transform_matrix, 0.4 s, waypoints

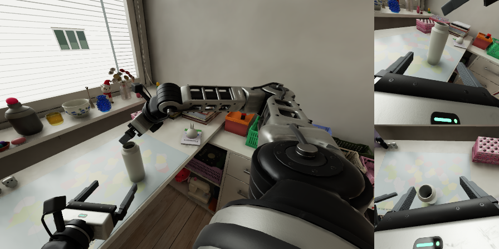R 475 -301 212, 74 8 -67, 23 -96 13, 110. L 412 -157 111, 49 -85 -21, -87 -50 0, 110. Camera 92 -73 474, 50 -70 -51, -82 -58 0
right matrix: 0.634 0.228 0.739 0.475 0.249 -0.965 0.085 -0.301 0.732 0.130 -0.668 0.212; gripper: 0.110
left matrix: 0.104 -0.865 0.490 0.412 -0.182 -0.501 -0.846 -0.157 0.978 -0.001 -0.209 0.111; gripper: 0.110

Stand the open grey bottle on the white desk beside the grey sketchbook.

right matrix: 0.614 0.111 0.782 0.461 0.069 -0.994 0.087 -0.268 0.786 0.000 -0.618 0.203
left matrix: 0.103 -0.866 0.490 0.412 -0.180 -0.501 -0.847 -0.157 0.978 0.000 -0.207 0.110
